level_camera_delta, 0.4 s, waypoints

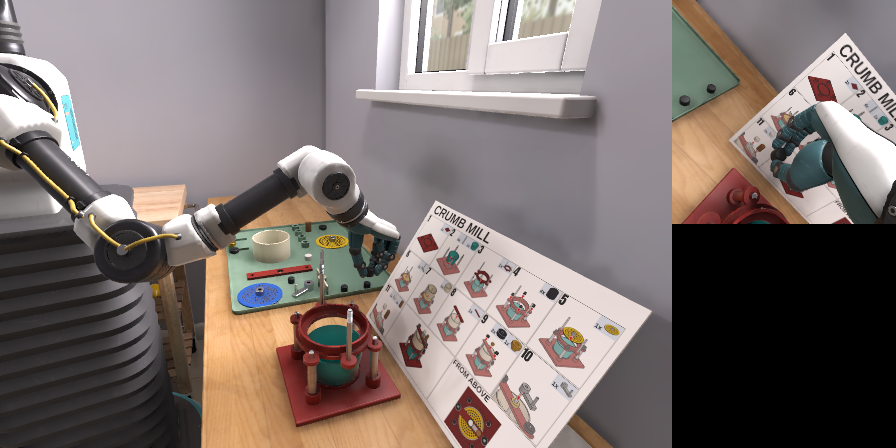R 67 327 612, 1 100 1, 83 -1 56, 11, tips 14 33 124, 24 59 125, 6 59 125, -10 42 58, -21 41 53. Base. Camera 490, 0 36 93, 100 -1 0

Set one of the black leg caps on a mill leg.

R500500500500500500489t500506498i499497499m501497499r500500500l500500500 B501502438
